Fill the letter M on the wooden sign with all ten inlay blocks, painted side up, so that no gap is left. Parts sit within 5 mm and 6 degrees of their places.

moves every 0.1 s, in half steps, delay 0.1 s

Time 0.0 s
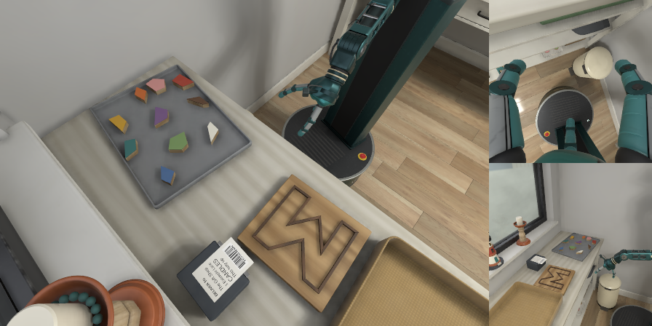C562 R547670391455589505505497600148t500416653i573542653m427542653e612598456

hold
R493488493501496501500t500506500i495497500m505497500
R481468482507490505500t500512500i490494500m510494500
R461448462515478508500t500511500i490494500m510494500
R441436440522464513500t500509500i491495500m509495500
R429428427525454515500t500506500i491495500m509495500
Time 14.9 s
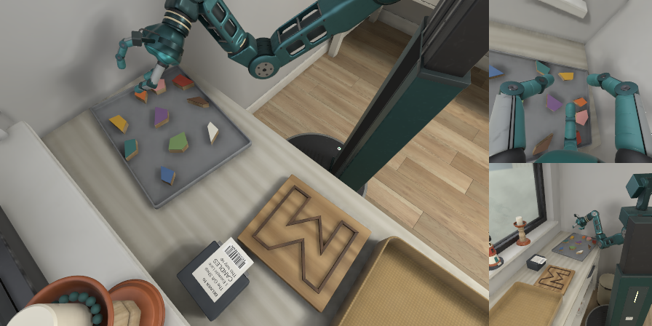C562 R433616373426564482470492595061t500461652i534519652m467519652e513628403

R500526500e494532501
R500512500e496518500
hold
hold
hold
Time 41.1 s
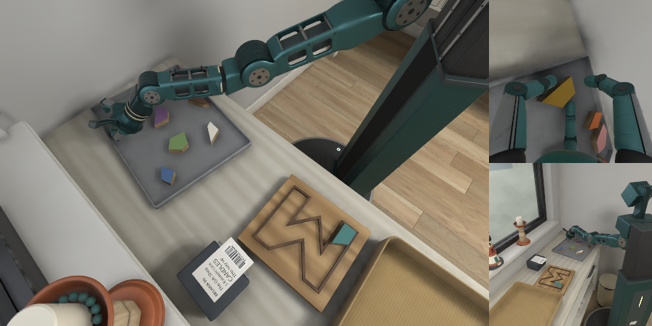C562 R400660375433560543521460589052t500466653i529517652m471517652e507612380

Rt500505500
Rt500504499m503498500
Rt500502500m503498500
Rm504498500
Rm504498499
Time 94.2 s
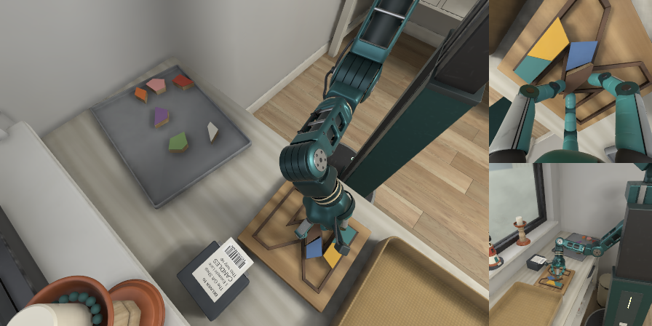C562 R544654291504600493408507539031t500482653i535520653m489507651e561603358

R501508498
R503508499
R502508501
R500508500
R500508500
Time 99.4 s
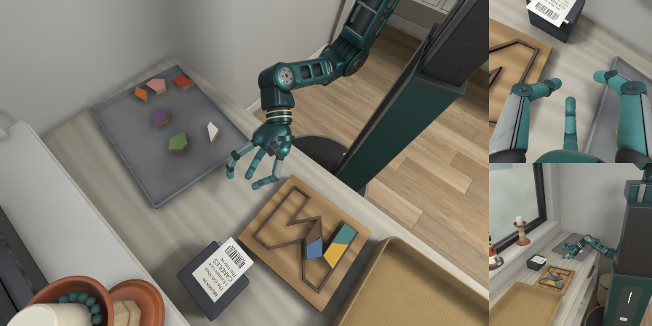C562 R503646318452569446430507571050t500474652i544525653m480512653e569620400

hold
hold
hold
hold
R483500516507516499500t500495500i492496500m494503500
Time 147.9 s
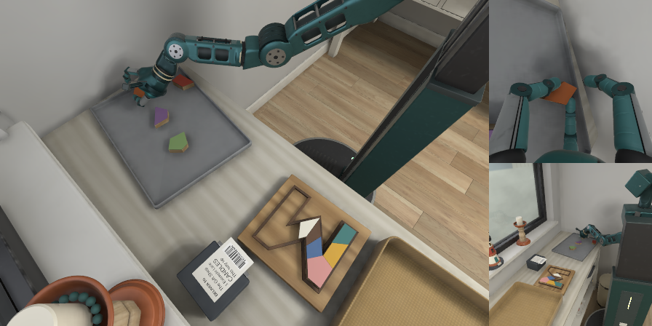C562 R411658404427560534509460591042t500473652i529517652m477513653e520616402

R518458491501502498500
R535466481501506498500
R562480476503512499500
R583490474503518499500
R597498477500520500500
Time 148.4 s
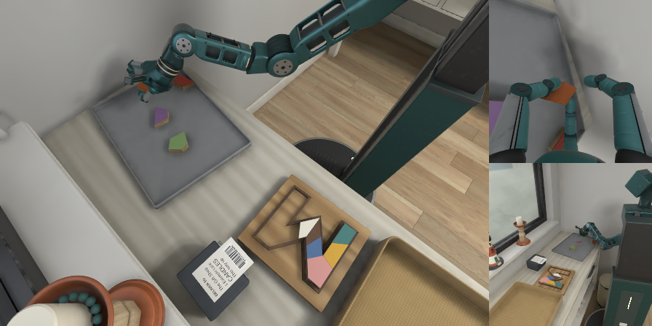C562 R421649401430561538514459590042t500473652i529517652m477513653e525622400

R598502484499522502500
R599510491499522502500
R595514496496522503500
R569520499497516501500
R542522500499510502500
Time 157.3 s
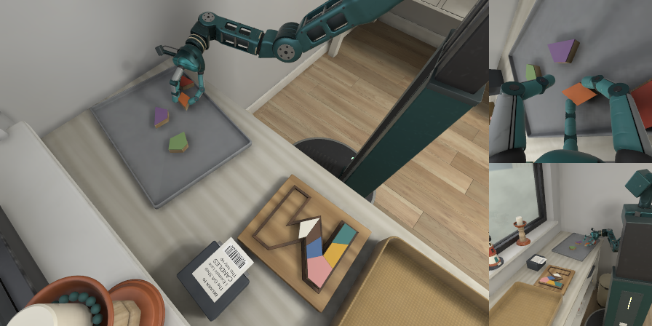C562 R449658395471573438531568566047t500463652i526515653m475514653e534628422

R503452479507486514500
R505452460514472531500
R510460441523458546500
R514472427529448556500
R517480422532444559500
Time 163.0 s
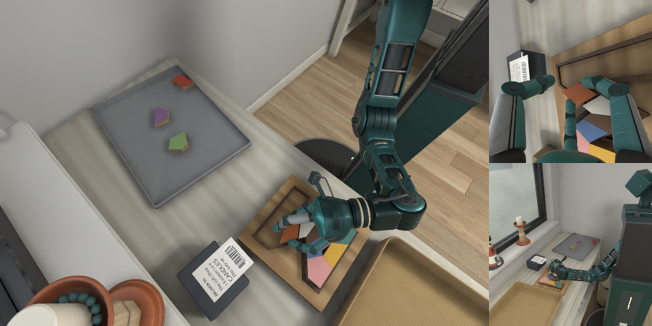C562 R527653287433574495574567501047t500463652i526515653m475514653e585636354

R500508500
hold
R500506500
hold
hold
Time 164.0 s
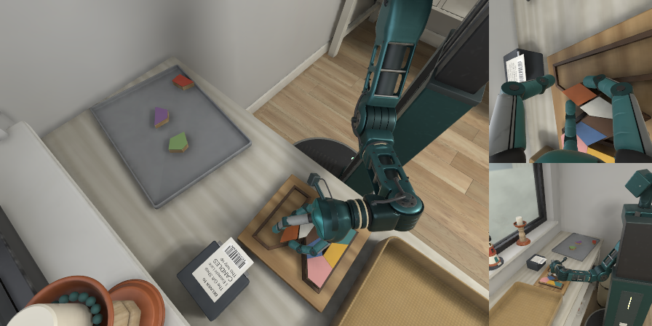C562 R527655287433574495574567502051t500463652i529516652m473515651e585636355

Ri505503501m497501501
Ri506503501
Ri502501501
hold
Ri500500501
Ri499499501
Ri498499500
Ri498499500
R498498499t500499500i502501499m496502500
R498488499t500493500i508505498m492505500
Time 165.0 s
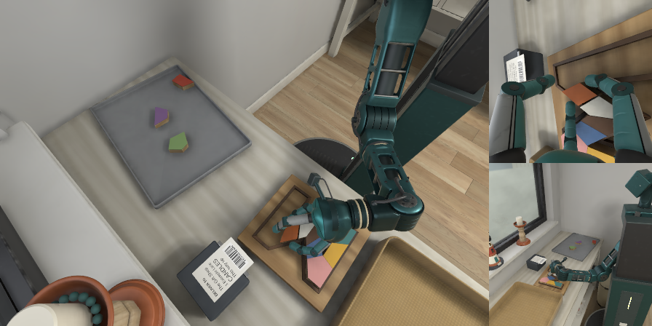C562 R527655287433574495574567502055t500463652i531518653m470517652e585636354

R500474500i508505499
R502464501t500495500i505503500
R499460502498502499500
R480464510483516499500
R458472520463532498500
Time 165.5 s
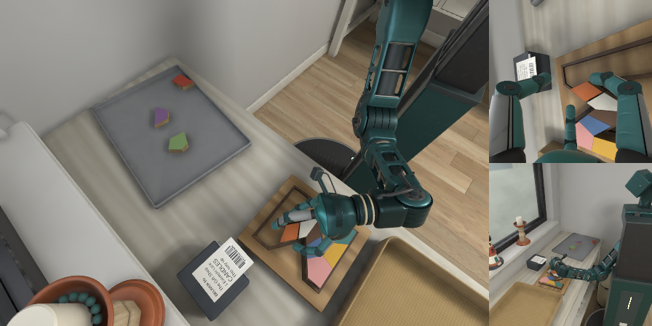C562 R527647287433574495575567499071t500457652i538522653m462522652e585635353

R440480529448544498500
R429486535438552495500
R426492541435554494500
R428494541433554493500
R431496545434554491500
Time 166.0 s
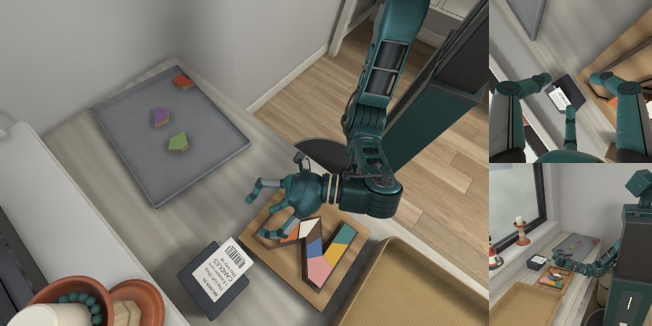C562 R510643295432572485563546438071t500457652i538522653m462522652e577633352

R430498547433552488500
R431500549431550488500
R434500551430550489500
R437500555429548491500
R439502555427544490500
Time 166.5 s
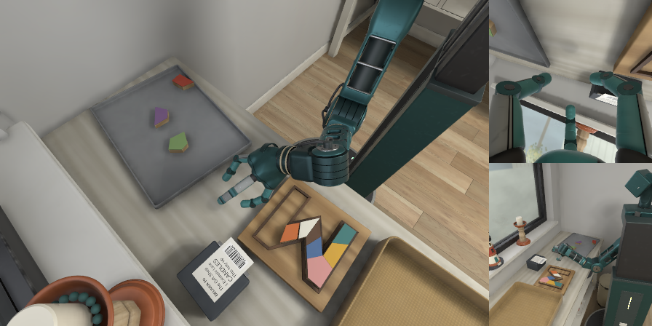C562 R491643308429565473526488404071t500456652i538522653m462522652e566633357

R441502556425540490500
R442502559424538487500
R445504561424534484500
R447504561423532480500
R448504564425530472500
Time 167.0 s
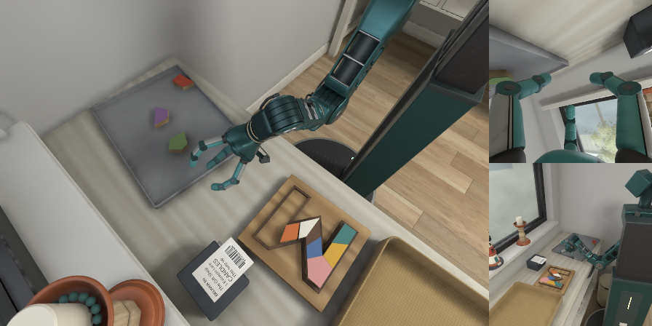C562 R476643323424550459489428432071t500456652i538522653m462522652e558638370

R450504565426528465500
R452508566428526460500
R454508567433526454500
R455506569439526447500
R456508570443526443500
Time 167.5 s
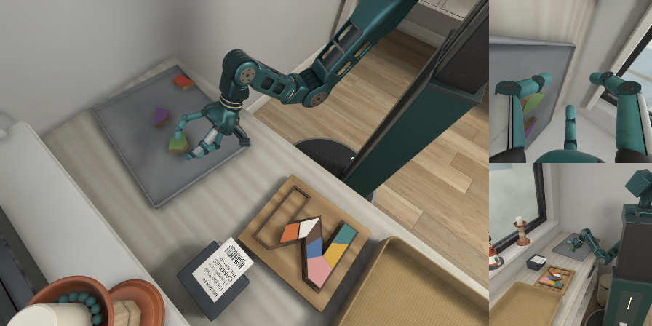C562 R463645340429546448449414494071t500456652i538522653m462522652e549639387

R458510571450530437500
R462512568457530436500
R471514553470524451500
R482516534482516467500
R493512515492508483500
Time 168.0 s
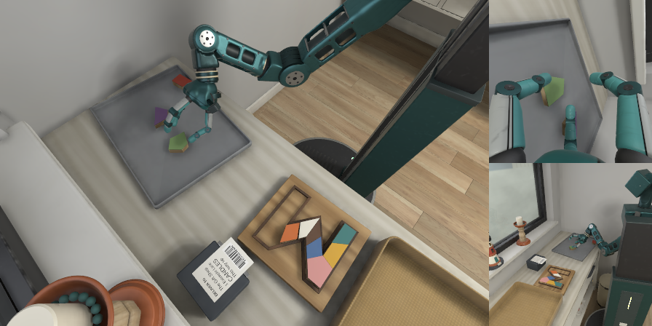C562 R453649357442559444419455538071t500456652i538522653m462522652e535631399

hold
hold
R501498498500500500500
hold
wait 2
R493520492499502502500
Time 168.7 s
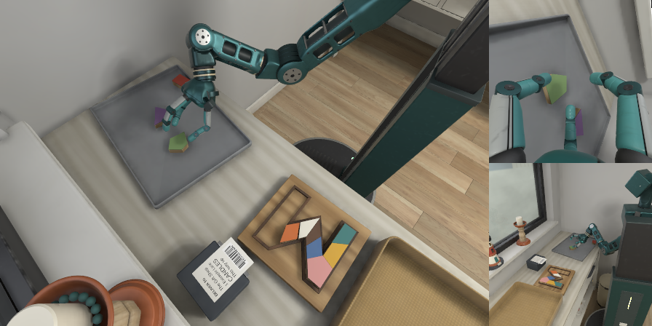C562 R453649358443561444418461541071t500456652i538522653m462522652e533630401

R487538485499504502500
R487542485
R489532490
R494522495
R498514499
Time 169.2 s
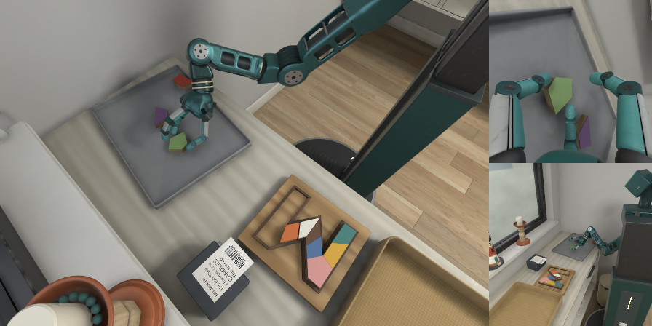C562 R450658355442560445419460542071t500456652i538522653m462522652e534630399

hold
hold
hold
R500500500t500506500m504498500
hold
Rt500506500i501500500
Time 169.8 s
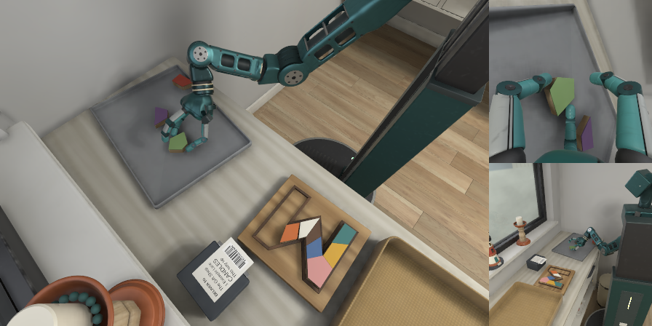C562 R450659355442560445419460542068t500459652i538522653m464521652e534630399

Rt500505500m504498500
Rt500503500m504498500
Rm504498500
Rt500502500m504498500
Rt500503500m504498500
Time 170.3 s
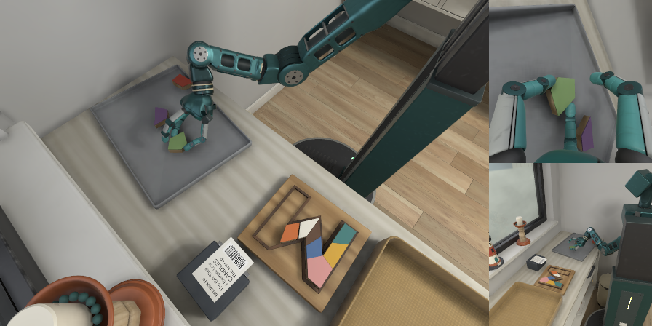C562 R450659355442560445419460542062t500464653i538522653m467519653e534630399

Rt500504500m504498500
Rt500505500m505497500
Rt500505499m506497499
Rt500505498
R500498500
R500492500
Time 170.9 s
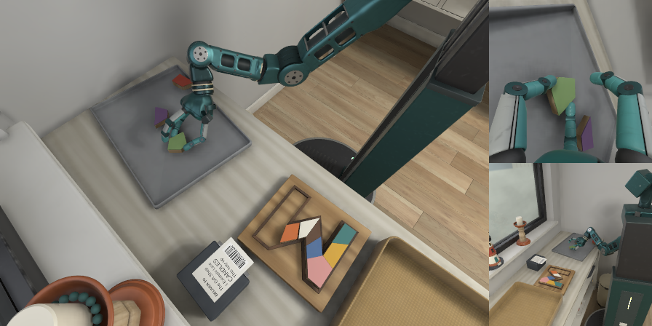C562 R450659355442560445419460542061t500465653i538522653m468519654e534630399

R500482500
R500470500
R504460495
R514458474500506500500
R528464445500512500500
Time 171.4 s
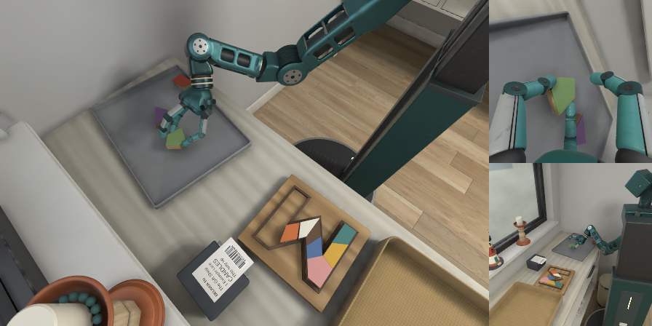C562 R451652354442560445419460543061t500465652i538522653m468519654e533629399

R542474418500518500500
R554478404500522500500
R562484401500524500500
R567486403500524500500
R573488406498524499500
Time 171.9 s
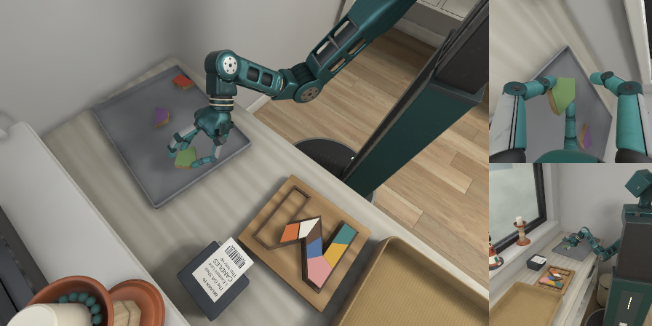C562 R463646332433560457428460557061t500465652i538522653m468519654e542635388

R574490408497524501500
R579492411497524501500
R582494415500524500500
R585496418500524500500
R589498422498526499500
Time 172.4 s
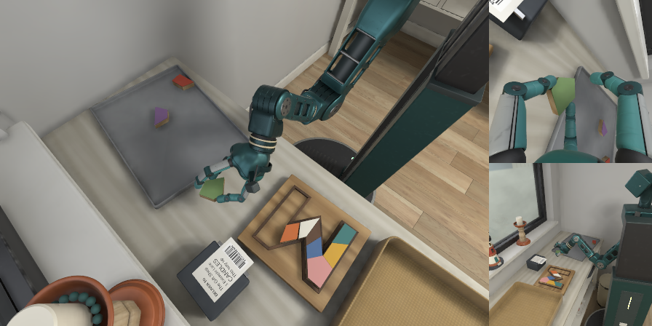C562 R484643309425560473443460572061t500465652i538522653m468519654e556639375

R594500427498526499500
R595502429500524500500
R597506433500524500500
R596510441498524499500
R575514458498518499500
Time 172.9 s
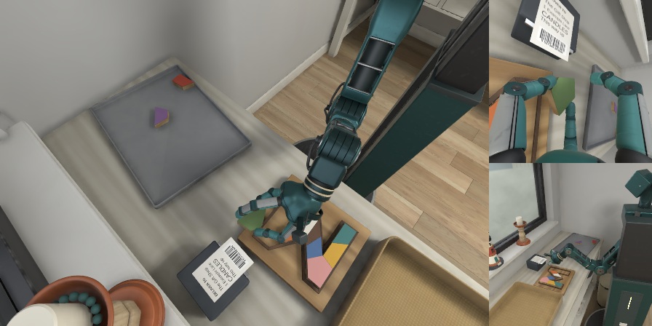C562 R508644290421560491461461583061t500465652i538522653m468519654e569638362

R547518475500512500500
R520512490
hold
hold
hold
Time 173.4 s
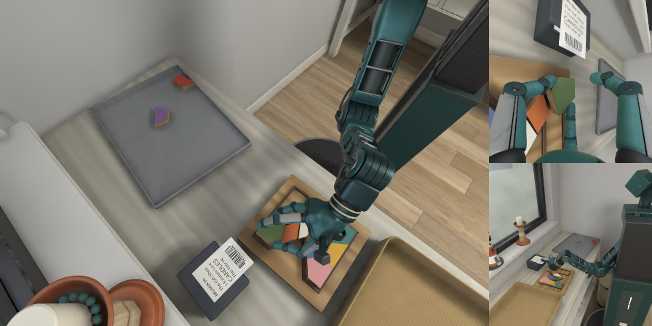C562 R517647286420560497467461586061t500465652i538522653m468519654e575637358

hold
R500500500
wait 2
R500502500502502501500
R501504498504502502500
R501508498504502502500
R501510498
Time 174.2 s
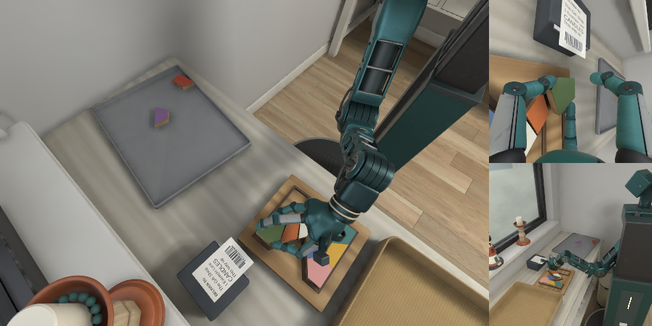C562 R517647286420560498468459586061t500465652i538522653m468519654e576636357

R500512500
R500512500
R500512500
R503510499
R503510499
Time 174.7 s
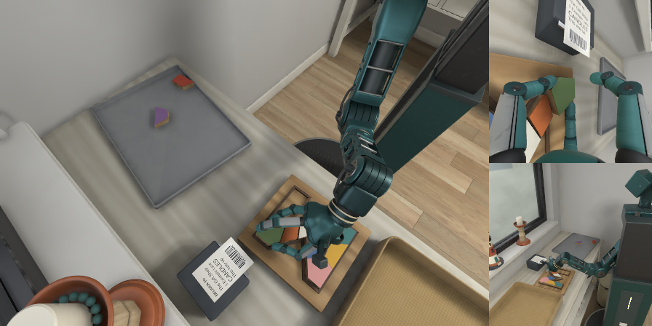C562 R517650285420559499469459586061t500465652i538522653m468519654e576637358

R503508499
R502508501
R500508500
R500506500
R500506500
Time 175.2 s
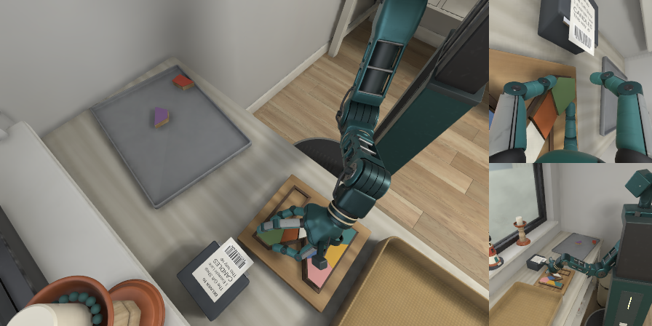C562 R518653285420559499469459586061t500466652i538522653m467519654e576637359

R500506500
hold
hold
Rt500495500m495503500
Rt500494500
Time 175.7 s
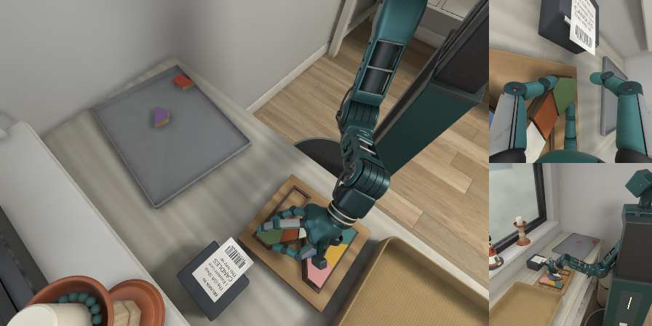C562 R518653285419559499469459586061t500467652i538522653m467519654e576638359

Rt500494500m495503500
Rm495503500
Rt500500501m498501500
Rm500500499
Rt500501500
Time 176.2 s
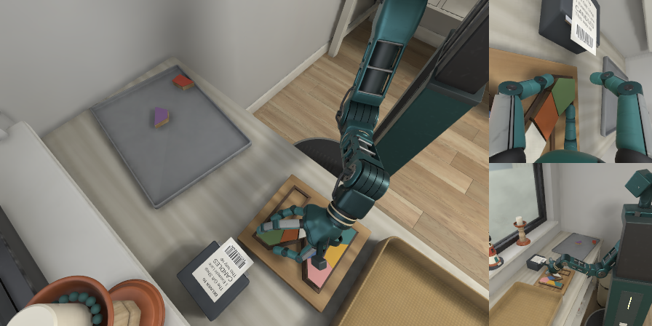C562 R518654285420559499469459586070t500461652i538522653m461523654e576638359

hold
hold
R500486500t500501500i495497500m505497500
R500472500
R502460501
R499458502502498501500t500503500i497498499m503498499
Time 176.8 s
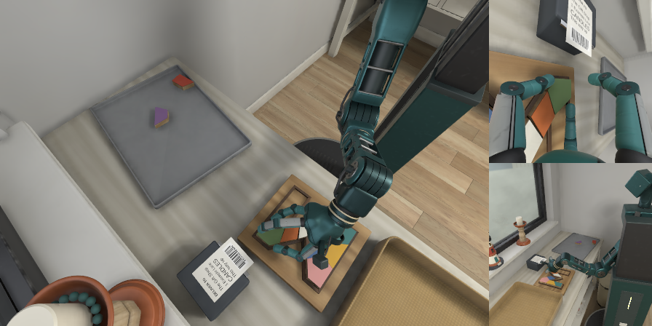C562 R518650285420559499469459586062t500462652i535520653m466520653e576637358

R480464510512482499500t500499500i499499500m501499500
R451474524522466495500t500499500
R426482536530450496500
R414488544536438499500
R413494550536434503500
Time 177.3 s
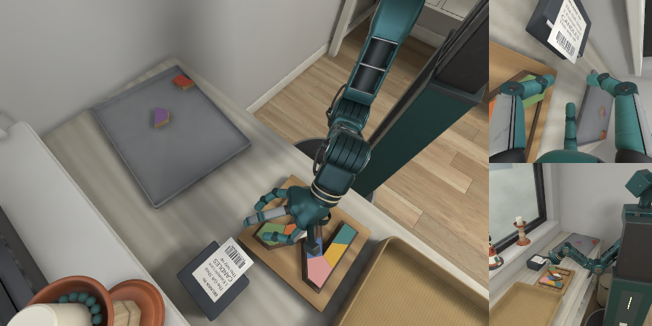C562 R507643290422562487446446565060t500462652i533519653m467519653e569635357

R416494552534436512500
R420498553530440521500
R426500554528442526500
R430502556524444529500
R430502556523444531500
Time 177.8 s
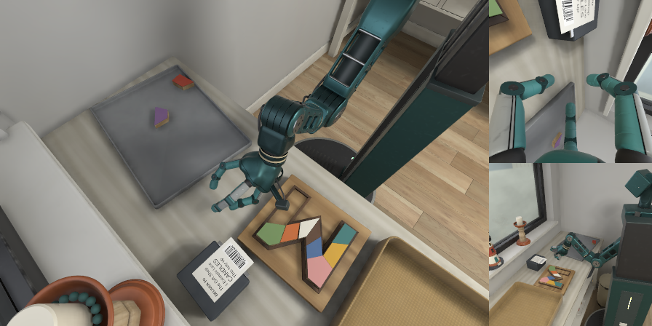C562 R486642304427557462435425511060t500462652i533519653m467519653e555634365

R431502558524446529500
R434502562525448527500
R436500563527448523500
R436500565531446519500
R438500566535446514500
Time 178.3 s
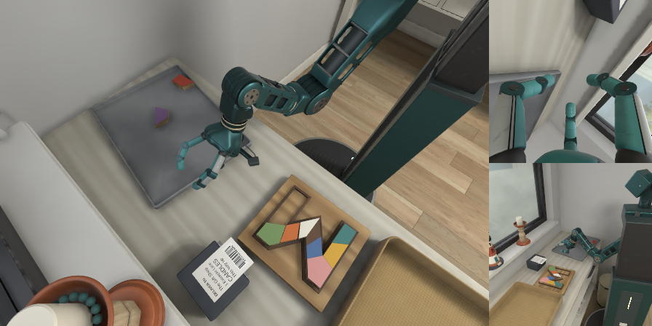C562 R468642319439552441460415466060t500462652i533519653m467519653e545633375

R440502567541444510500
R442502568546444506500
R444502569548442505500
R447502572548440507500
R446504578544436510500
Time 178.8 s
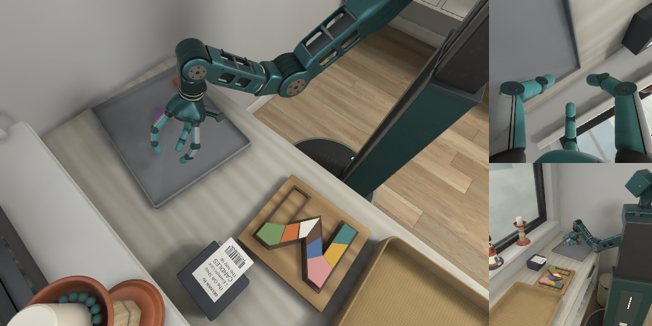C562 R453644337467573440495435424060t500462652i533519653m467519653e529621380

R448504584538432513500
R449506591534428518500
R452510594526426521500
R453512595520424523500
R458514595516424523500
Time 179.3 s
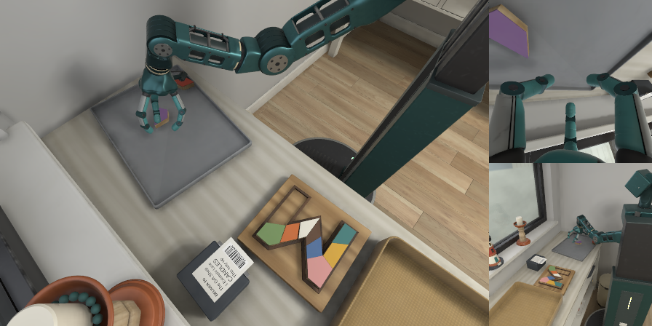C562 R440646361491587451554463425060t500462652i533519653m467519653e518609387

R465516590512430521500
R474518570508448515500
R484518543504466511500
R493512519502484505500
hold
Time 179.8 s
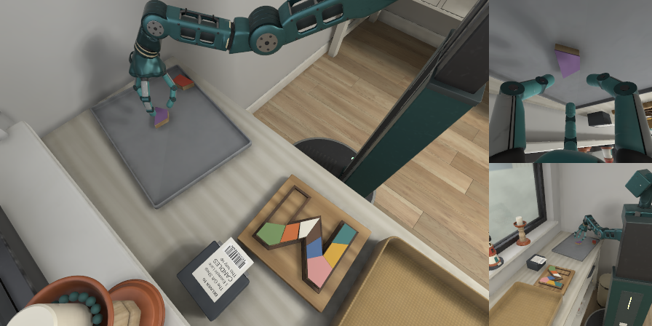C562 R433650380502590456588478457060t500462652i533519653m467519653e513603400

R500498500
hold
hold
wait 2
R500522496
R499542493
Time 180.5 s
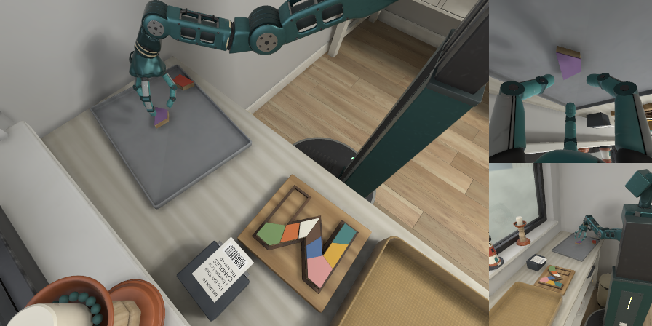C562 R433650380501590457588478458060t500462652i533519653m467519653e513603400

R500546491
R499534493
R500524496
R500514500
R500506500
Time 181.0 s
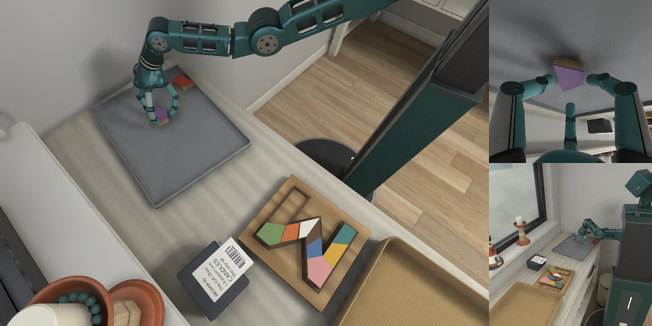C562 R433660378502590457588478458060t500462652i533519653m467519653e513604399

hold
hold
hold
Rt500504500i497498500
hold
Rt500504500i497498500m499500500
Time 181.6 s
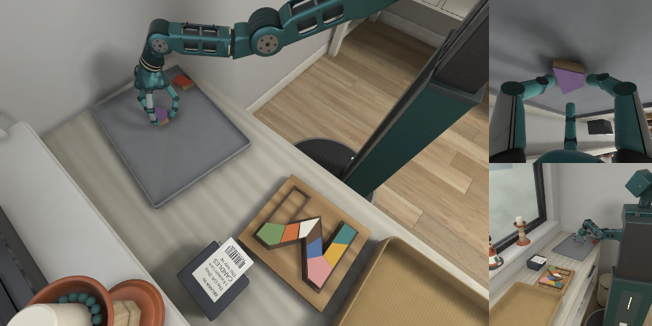C562 R433660378501590457588478458058t500464652i532518653m467519653e513604399

Rt500504500i497498500
Ri497498500
Ri497498500
Ri497498500
Rt500501500i496498500
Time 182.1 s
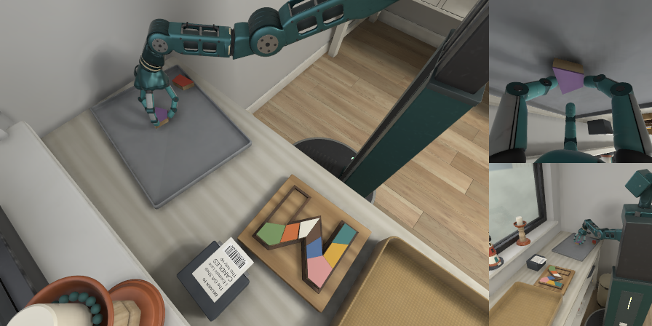C562 R433660378501590457588478458052t500468652i528516653m467519653e514604399

hold
Rt500502501i496497499
Rt500503500i495497498
Rt500504500
Rt500505499
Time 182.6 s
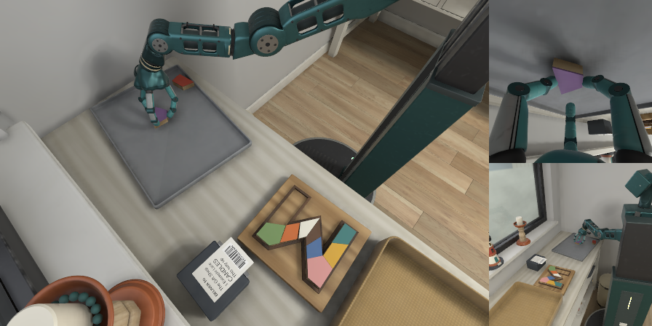C562 R433660378501590457588478458050t500468653i526515653m467519653e513604399

R500492500t500505498
R500484500
R500468500
R504458497
R515456472496508500500
